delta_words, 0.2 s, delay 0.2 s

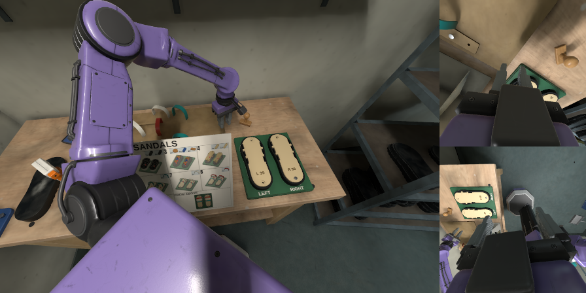R 422 200 89, -1 100 0, 30 0 -95, 94. L 21 531 494, 0 100 0, 84 -1 54, 27. Base. Head 34 55. Camera 649, 0 82 57, 100 0 0

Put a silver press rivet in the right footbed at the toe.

R near 1 tipaway 0 L left 109 up 9 near 44 ccw 4 B500500500 E500500
